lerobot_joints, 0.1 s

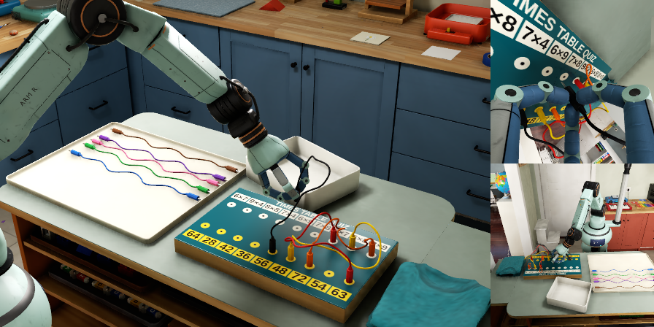R joints 26 35 95 -58 32 103, 489 -384 912, 11 -61 -78, 13 -77 62, 11, tips 0 -13 130, 12 7 130, -12 6 130. Torso joints 248. Base. Camera -552 -984 1669, 71 50 -49, 57 -82 -2
{"j1.pos": 25.5, "j2.pos": 34.8, "j3.pos": 94.6, "j4.pos": -58.0, "j5.pos": 32.1, "j6.pos": 103.4, "grip.pos": 7, "thumb_x.pos": 0.0, "thumb_y.pos": -12.8, "thumb_z.pos": 130.3, "index_x.pos": 12.2, "index_y.pos": 6.7, "index_z.pos": 130.0, "middle_x.pos": -11.6, "middle_y.pos": 6.3, "middle_z.pos": 130.0, "t1.pos": 248.2, "forward.pos": 0.0, "left.pos": 0.0, "turn_left.pos": 0.0}

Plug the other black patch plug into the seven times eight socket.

{"j1.pos": 27.9, "j2.pos": 38.2, "j3.pos": 94.0, "j4.pos": -65.2, "j5.pos": 29.4, "j6.pos": 108.7, "grip.pos": 0, "thumb_x.pos": 0.0, "thumb_y.pos": -12.1, "thumb_z.pos": 130.4, "index_x.pos": -1.7, "index_y.pos": 3.6, "index_z.pos": 120.1, "middle_x.pos": 1.0, "middle_y.pos": 4.5, "middle_z.pos": 121.3, "t1.pos": 248.2, "forward.pos": -0.1, "left.pos": -0.1, "turn_left.pos": 0.0}
